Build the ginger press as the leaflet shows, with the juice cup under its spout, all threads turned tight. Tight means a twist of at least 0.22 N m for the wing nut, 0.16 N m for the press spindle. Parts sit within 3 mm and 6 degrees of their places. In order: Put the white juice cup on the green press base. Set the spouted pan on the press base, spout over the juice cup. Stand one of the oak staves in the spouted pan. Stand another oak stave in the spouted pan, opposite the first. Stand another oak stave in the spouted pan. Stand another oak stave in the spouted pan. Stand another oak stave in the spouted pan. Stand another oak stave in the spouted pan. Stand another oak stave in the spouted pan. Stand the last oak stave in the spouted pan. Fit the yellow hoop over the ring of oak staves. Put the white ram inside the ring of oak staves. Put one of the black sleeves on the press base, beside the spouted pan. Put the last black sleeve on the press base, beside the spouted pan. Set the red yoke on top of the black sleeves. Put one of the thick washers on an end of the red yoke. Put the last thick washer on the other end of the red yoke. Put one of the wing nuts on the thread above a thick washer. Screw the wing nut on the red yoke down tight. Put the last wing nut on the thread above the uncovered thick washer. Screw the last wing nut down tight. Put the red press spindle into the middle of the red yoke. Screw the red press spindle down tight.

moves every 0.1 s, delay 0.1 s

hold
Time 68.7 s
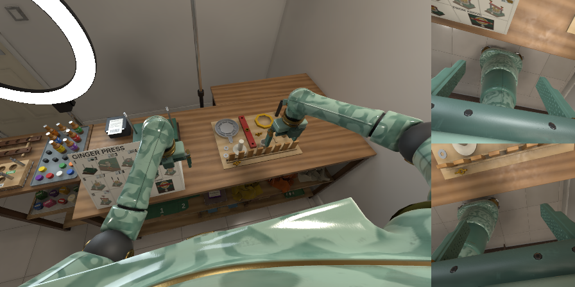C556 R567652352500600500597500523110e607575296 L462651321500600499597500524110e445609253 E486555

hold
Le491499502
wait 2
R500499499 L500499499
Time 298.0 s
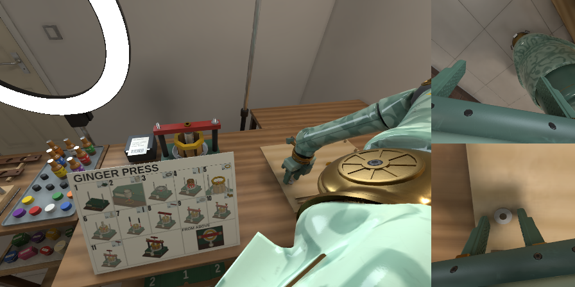C542 R576652357500600500591500541044e604540319 L422667186501600499571500571110e421577123 E455541

hold
hold
R500500500501500500460
R500500500500500500460
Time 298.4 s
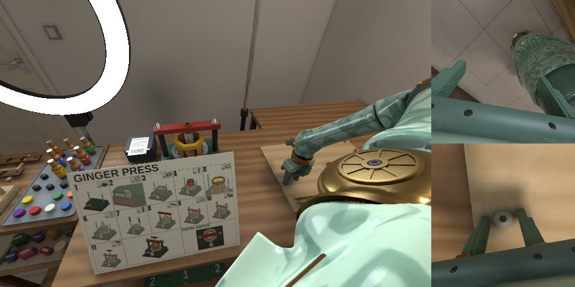C542 R576653357500600500591500541044e603541320 L422667186501600499571500571110e421577123 E455541

R500500500500500500465
R500500500
hold
hold
hold
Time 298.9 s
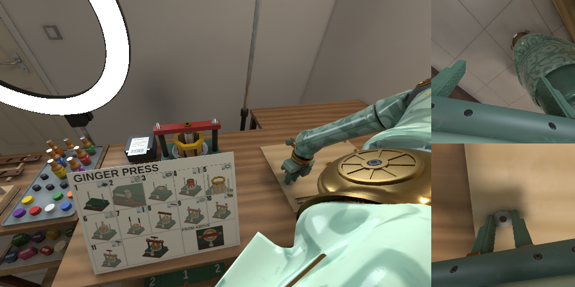C542 R576653357500600500591500541025e603541320 L422667186501600499571500571110e421577123 E455541

hold
R499496500
R495491501
R480484503
R466479505
R457476506
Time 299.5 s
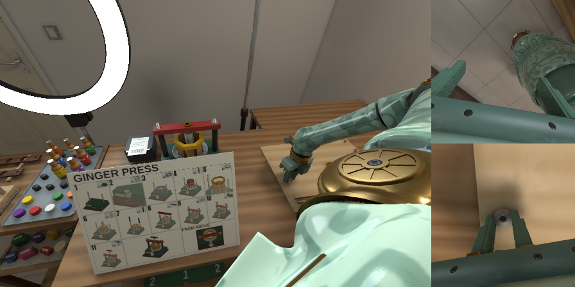C542 R572649358500600501591500541025e603540319 L422667186500600499571500571110e421577123 E455541

R453474507
R451473507
R452473506
R452474506
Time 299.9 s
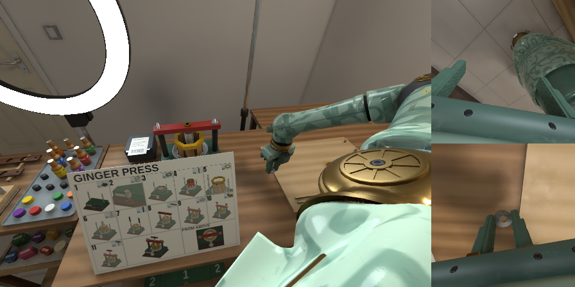C542 R553638361500600501591500541025e600542323 L422667186500600499571500571110e421577123 E455541

R452474506499500500500
R452473506
R452472506
R453472505
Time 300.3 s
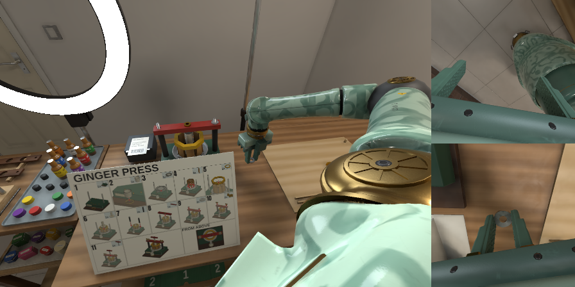C542 R532626364500600500591500541025e592548331 L422667186500600499571500571110e421577123 E455541

R453472505e466507521
R452472506e462503521
R452473507
R453474508
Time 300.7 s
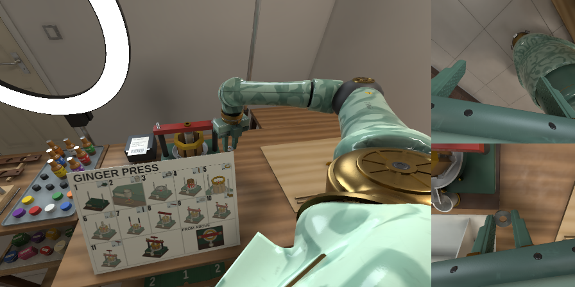C542 R511613366500600500591500541025e578551340 L422667186501600499571500571110e421577123 E455541

R452475509
R451476510
R451478511
R451480512
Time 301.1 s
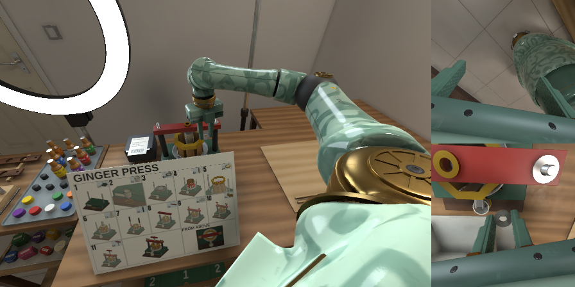C542 R489602370501600499591500541025e557550347 L422667186500600499571500571110e421577123 E455541

R450482514
R449484516
R450486516
R453488516
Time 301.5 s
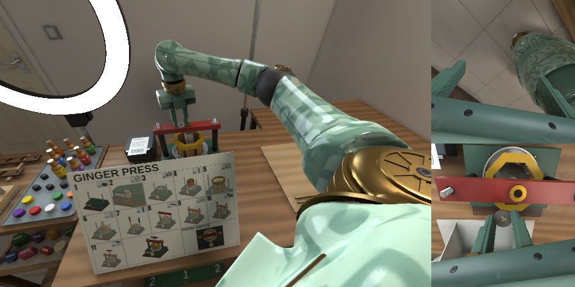C542 R467594376501600499591500541025e533547348 L422667186500600499571500571110e421577123 E455541

R457491515
R468495511
R481499507
R492504505
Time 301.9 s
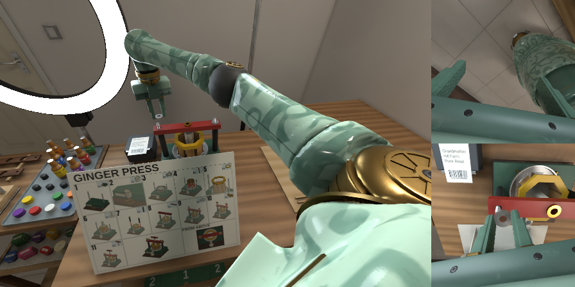C542 R449590382501600499591500541025e506543339 L422667186501600499571500571110e421577123 E455541

R498507503
R500505501
R501502500
hold
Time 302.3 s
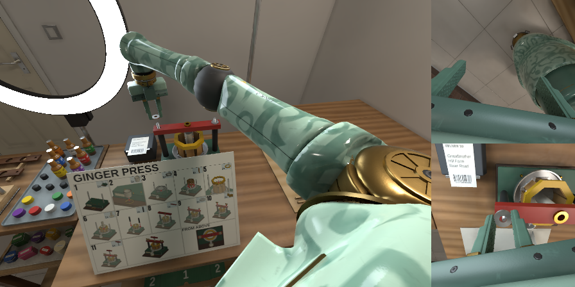C542 R446592383500600500591500541025e501543336 L422667186501600499571500571110e421577123 E455541

hold
hold
R500500499
R501501498
R502502497
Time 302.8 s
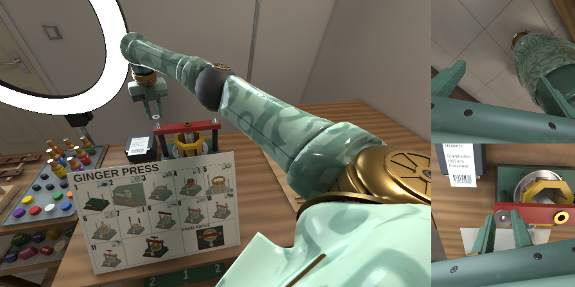C542 R447592383500600500591500541025e502543337 L422667186501600499571500571110e421577123 E455541

R502502496
R502502495
R502502495
R502502496
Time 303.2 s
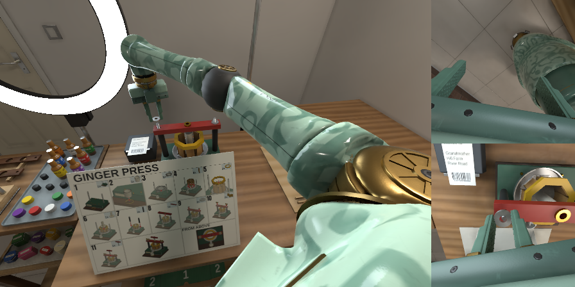C542 R447593382500600500591500541025e505544339 L422667186501600499571500571110e421577123 E455541

R502503497
R502504497
R501504498
R500504499
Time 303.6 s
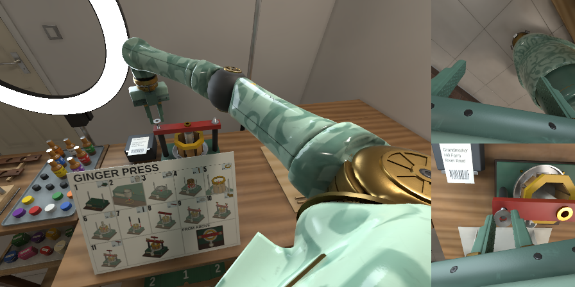C542 R448595380500600500591500541025e508546340 L422667186501600499571500571110e421577123 E455541

R500504500
R500505500
R500505500
R500505499
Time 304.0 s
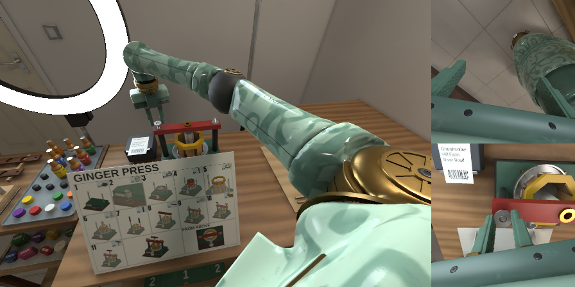C542 R448597380500600500591500541025e508547340 L422667186501600499571500571110e421577123 E455541

R501505499
R501505500
R500504500
R500504500
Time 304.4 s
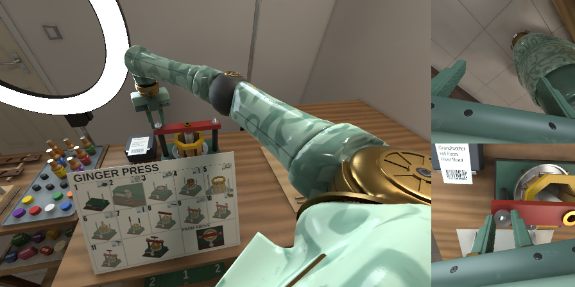C542 R448599380500600500591500541025e508548340 L422667186501600499571500571110e421577123 E455541

R500504500
R501503500
hold
hold
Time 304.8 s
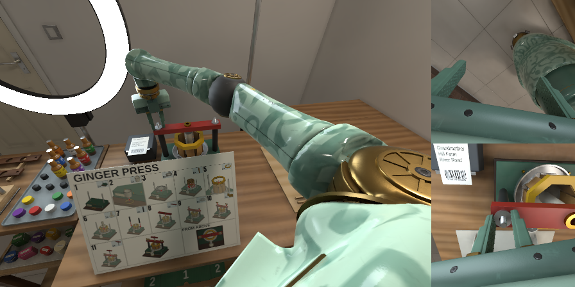C542 R448601380500600500591500541025e508549340 L422667186501600499571500571110e421577123 E455541

R500501500500500500515
hold
hold
hold
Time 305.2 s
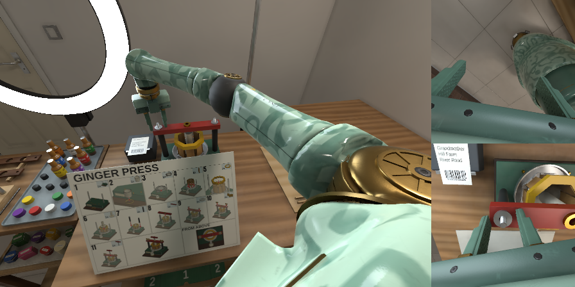C542 R448601380500600500591500541040e508549340 L422667186501600499571500571110e421577123 E455541

R500498500
R501493499500498500500
R503487498500493500500
R509482497500485500500
R516482494500480500500
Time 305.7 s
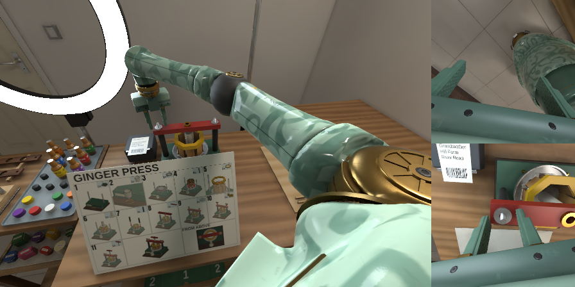C542 R448598380500600500589500545040e510548341 L422667186501600499571500571110e421577123 E455541

R526486491500478500500
R535492488499478500500
R542497486499477500500
R545500486500477500500
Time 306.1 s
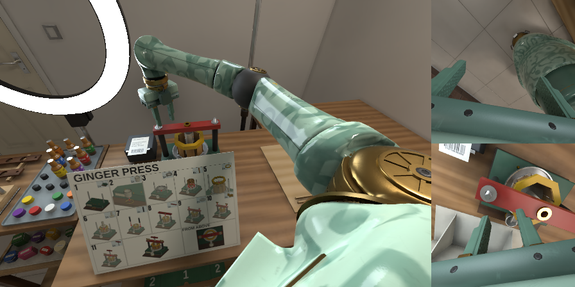C542 R459592376500600500570500571040e524548346 L422667186501600499571500571110e421577123 E455541

R547504486499478499500
R547507485499478499500
R546509485499477500500
R546510486499477500512
